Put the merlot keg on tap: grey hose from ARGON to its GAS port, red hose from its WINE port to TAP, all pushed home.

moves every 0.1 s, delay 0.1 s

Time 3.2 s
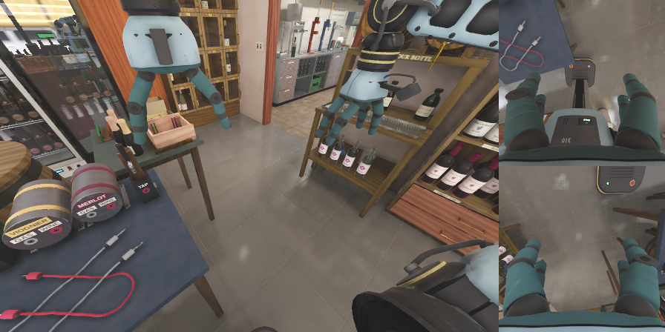C541 R564550337500600500405500468112t519434631i519566631m481566631r481434631e602512273 L477533314500600500595500532112t519566631i519434631m481434631r481566631e444497248 E481540

E632499
E636499
E624500
E597500
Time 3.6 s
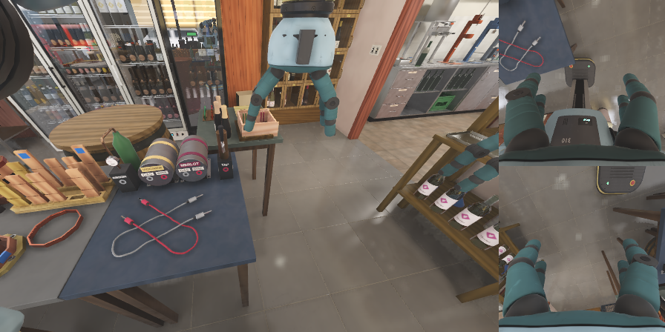C541 R610551290500600500402500520112t519434631i519566631m481566631r481434631e611512216 L524533314500600500598500480112t519566631i519434631m481434631r481566631e462498274 E511540

E561500
hold
hold
hold
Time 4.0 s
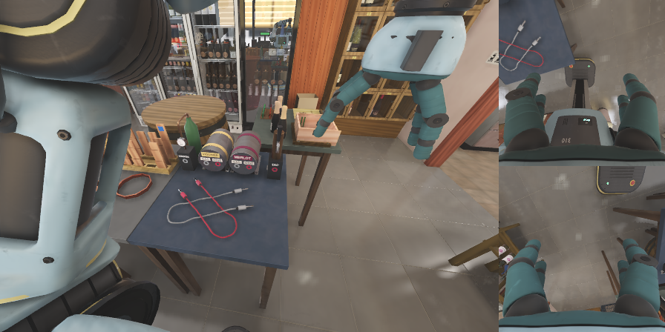C541 R623551259500600500411500545112t519434631i519566631m481566631r481434631e604512187 L546533305500600500589500455112t519566631i519434631m481434631r481566631e476498282 E527540

hold
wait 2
L493505504500497500500t500494500i500506500m500506500r500494500e494500506
L488512509500493500500t500488500i500512500m500512500r500488500e487500513
L479522517500485500500t500488500i500512500m500512500r500488500e476501523
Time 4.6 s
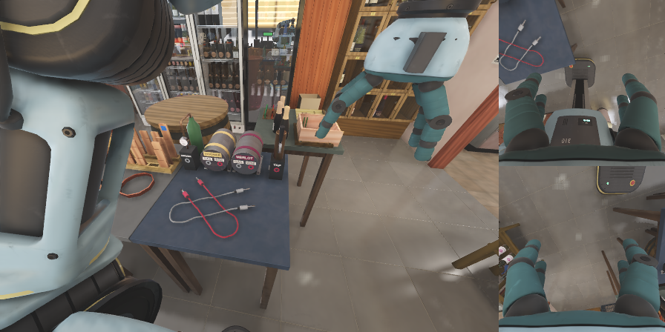C541 R623551258500600500411500546112t519434631i519566631m481566631r481434631e604512186 L546533306500600500590500456110t519563631i519437631m481437631r481563631e475498283 E527540

L473530523500478500500t500489500i500511500m500511500r500489500e469504530
L470534526500472500500t500489500i500511500m500511500r500489500e466507532
L470534526500470499500t500489500i500511500m500511500r500489500e468510531
L472532524500468500500t500489500i500511500m500511500r500489500e471512528
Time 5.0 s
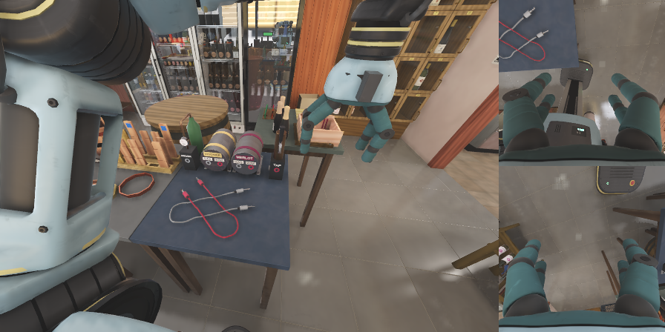C541 R623551258500600500411500546112t519434631i519566631m481566631r481434631e604512186 L538544313500600499598500480080t519547631i519451631m481451631r481549631e466498291 E527540

L474530522501468500500t500489500i500511500m500511500r500489500e474513525
L475528521501468500500t500489500i500511500m500511500r500489500e477510518
L475528521500468500500t500495500i500510500m500510500r500490500e479510515
L476527521500467500500t500496500i500505500m500505500r500495500e480510514
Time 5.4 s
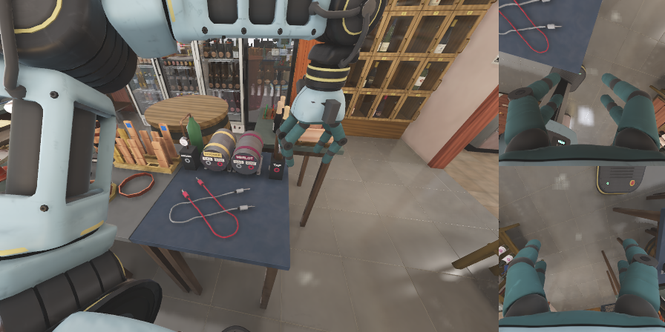C541 R623551258500600500411500546112t519434631i519566631m481566631r481434631e604512186 L530554321501600500598499518055t519534631i519463632m481463632r481537631e456502300 E527540

L476526520500467500500t500499500i500501500m500501500r500499500e481513515
L477526520500467500500t500494499i500506499m500506499r500494499e482513515
L477525519500467500500t500499500i500501500m500501500r500499500e482515515
L477525519500467500500t500496499i500507499m500507499r500493499e483515514
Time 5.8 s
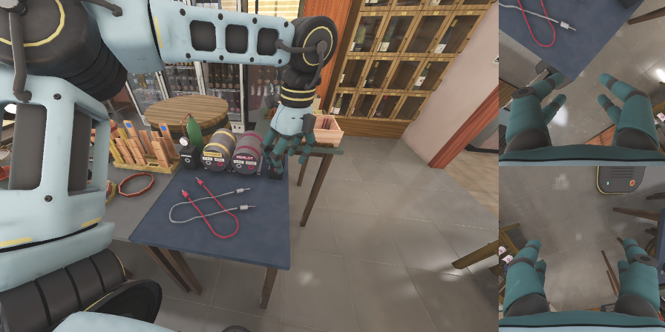C541 R624550258500600500411500546112t519434631i519566631m481566631r481434631e604512186 L522563328501600500584500554045t519530631i519469631m481469631r481531631e449506305 E527540

L477525519500467500500t500501500i500499500m500499500r500501500e483516514
L477526520500468500500t500501500i500499500m500499500r500501500e483516513
L477526520500468500500i500498500m500498500r500502500e483518514
L477527520500468501500e483521514
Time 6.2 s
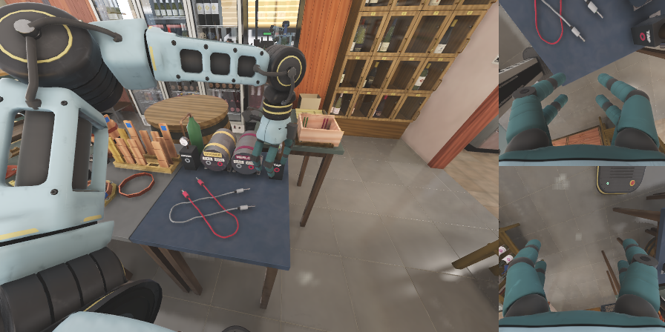C541 R624550258500600500411500546112t519434631i519566631m481566631r481434631e604512186 L515572335501600500558500582045t519530631i519470631m481470631r481531631e443511309 E527540

L477527520501467501500e483524514
L476528521501467501500e483524513
L475529521501467500500e482525512
L475531522500468500500e482524510
